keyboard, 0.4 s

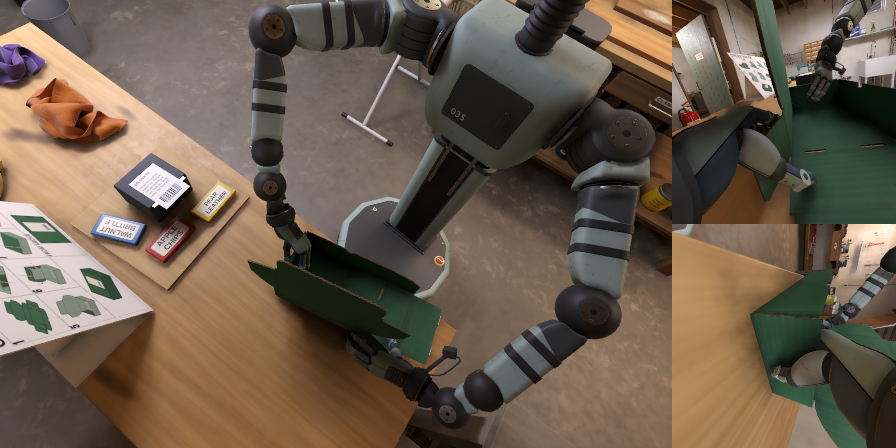R -24 781 275, -25 81 -54, 91 1 -41, 7, tips 12 36 104, 17 55 104, 3 56 104, -11 54 102. L 166 776 109, -23 67 70, 94 34 -2, 81, tips 13 5 103, 18 -89 104, 3 -89 105, -11 -90 102. Base. Camera 805, 10 89 44, 99 -11 0

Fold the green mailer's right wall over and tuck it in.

R> r1 x7 thumb 5 21 -15 index 0 -14 -6 middle 0 -6 -3 ring 0 -4 -1 L> d31 r33 s26 q6 thumb 0 1 1
